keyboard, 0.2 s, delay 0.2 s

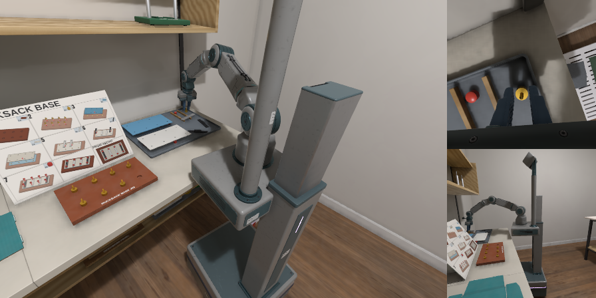R -202 558 1272, -11 98 18, 86 1 51, 21. Base. Camera 593, 5 56 83, 100 -8 0

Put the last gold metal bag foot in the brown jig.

> x21
